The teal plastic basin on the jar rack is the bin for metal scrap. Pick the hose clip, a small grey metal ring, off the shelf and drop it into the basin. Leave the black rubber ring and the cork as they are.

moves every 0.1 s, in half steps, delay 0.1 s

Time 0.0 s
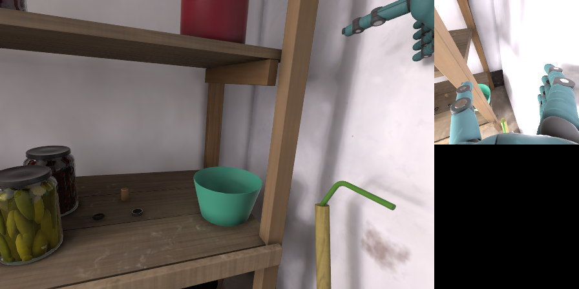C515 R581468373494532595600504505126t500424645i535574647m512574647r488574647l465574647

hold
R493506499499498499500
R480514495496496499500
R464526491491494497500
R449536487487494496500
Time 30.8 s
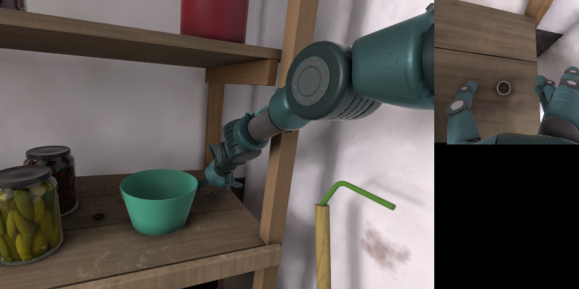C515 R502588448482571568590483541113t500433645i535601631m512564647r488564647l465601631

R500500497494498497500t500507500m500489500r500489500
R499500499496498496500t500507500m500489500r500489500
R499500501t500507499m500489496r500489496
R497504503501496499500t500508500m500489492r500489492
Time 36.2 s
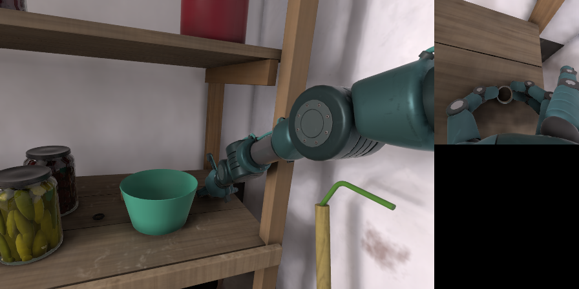C515 R501595451477562575586477545020t500477627i535594637m512514629r488517630l465594637

R501478499i500493504r500496500l500493504
R500486500t500503500i500494504m500498500r500497500l500494504
R500494500t500502502i500514489m500502502r500500501l500514489
Ri500516488r500501501l500516488
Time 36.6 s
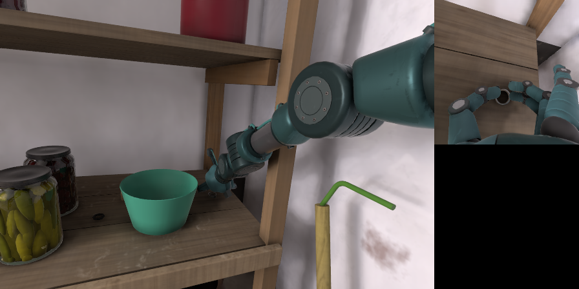C515 R501591451477562575586477545013t500480627i535587641m512511628r488512629l465587641

Rt500502500i500512491m500501501r500500501l500512491
Rt500500501i500505495m500505501r500505501l500505495
R501502499t500496500m500508500r500508500
R503504497t500492500m500511500r500511500
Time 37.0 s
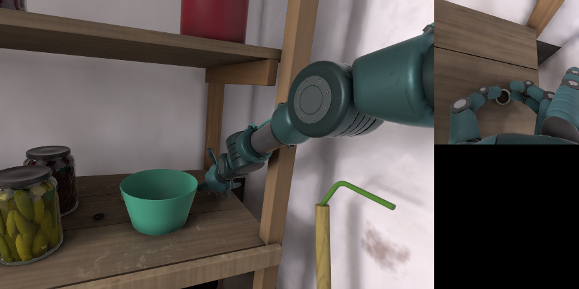C515 R501591451477562575586477545015t500481628i535601630m512514630r488514631l465601630

R501506496t500489501i500504496m500512500r500512500l500504496
R501506496t500491500i500504496l500504496
R501506496
R501508499
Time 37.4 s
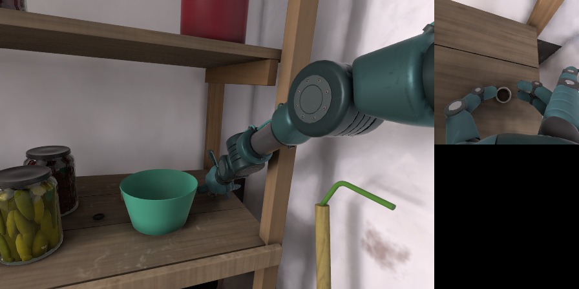C515 R501592450477562575586477545034t500474628i535599632m512526630r488526631l465599632

R500510500
R500514500
R500512500i500504496l500504496
R500514500
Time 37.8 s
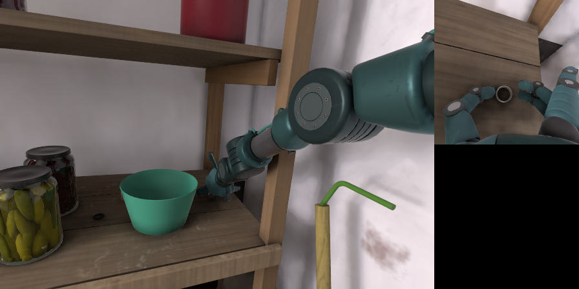C515 R501594450477562575586477545039t500470628i535599633m512528631r488528631l465599633

R500512500
R500512500i500504496l500504496
R500508500
hold
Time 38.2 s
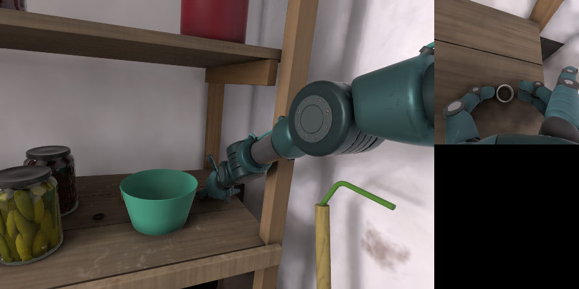C515 R501596450477562575586477545040t500470628i535598633m512528631r488528631l465598633

R500502500i500504496l500504496
hold
Rt500503500m500498500r500497500
R500502500t500506500m500494500r500494500
R500504500t500509500m500491500r500491500
